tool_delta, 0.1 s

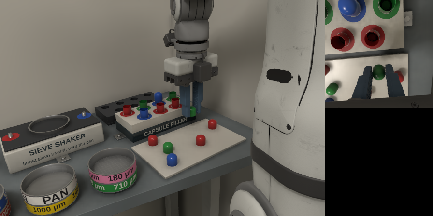R 53 253 553, -1 100 0, 83 1 56, 21. Camera 305, -2 41 91, 100 5 0

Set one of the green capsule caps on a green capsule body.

R538507466499505500496
